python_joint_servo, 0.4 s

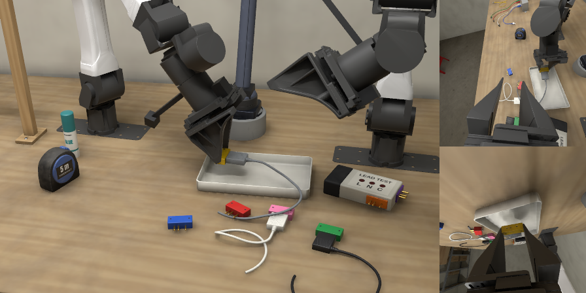R joints 61 -5 130 23 74 -23, 194 2 49, 1 58 -81, -100 3 1, 39. L joints 2 -10 110 67 37 80, 303 130 240, 10 -80 -59, -93 13 -34, 36. Camera 1087 266 554, -85 -25 -47, -27 96 -2
right.servo_j([1.059, -0.080, 2.266, 0.394, 1.286, -0.398])
right.gripper.move(0.039)
left.servo_j([0.033, -0.177, 1.926, 1.175, 0.649, 1.401])
left.gripper.move(0.036)

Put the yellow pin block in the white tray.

right.servo_j([1.059, -0.064, 2.292, 0.341, 1.288, -0.405])
right.gripper.move(0.034)
